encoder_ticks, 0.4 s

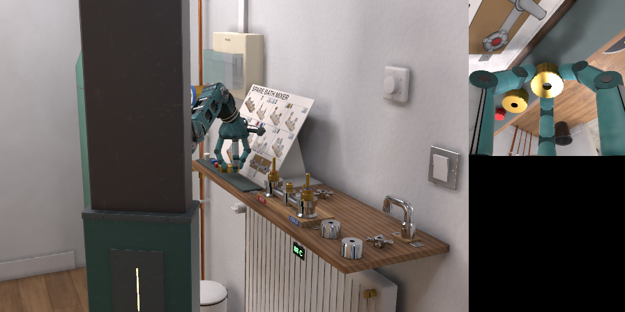R joints 14 9 107 -20 -80 -151, 459 -130 994, 1 0 -100, -70 72 0, 33, tips 0 -24 152, 21 12 152, -23 13 152. Torso joints 843. Base. Camera -1248 -334 1458, 96 11 -24, 12 -99 0
2204,2145,3261,1819,1136,335,33,0,-24,152,21,12,152,-23,13,152,843,0,0,2048

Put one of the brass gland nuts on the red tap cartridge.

2318,2103,3433,1848,1027,255,18,0,3,138,-11,-6,131,10,-5,132,843,0,0,2048
